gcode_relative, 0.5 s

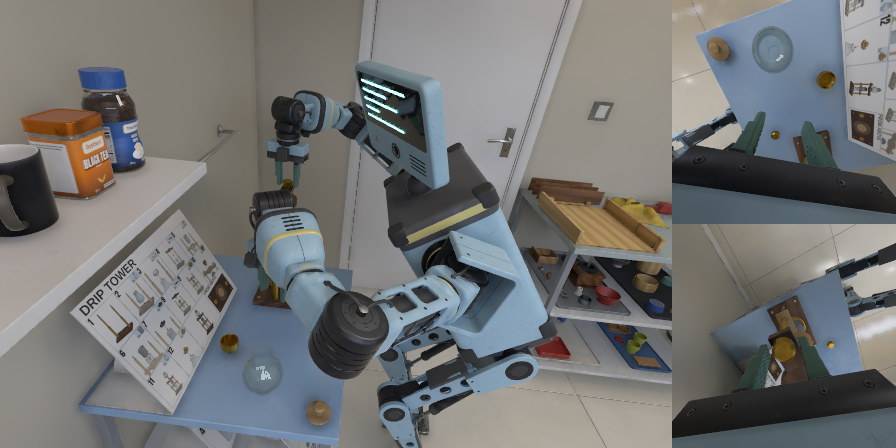R 520 -126 322, 0 -1 -100, -97 23 0, 41. L 477 241 211, 0 0 -100, 87 -49 0, 51. Base. Camera 324 891 754, 4 -88 -48, -99 -8 7

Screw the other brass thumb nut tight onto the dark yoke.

T1 G91 G1 X-11.1 Y-46.2 Z35.5
T2 G91 G1 X-25.3 Y-51.0 Z-41.4
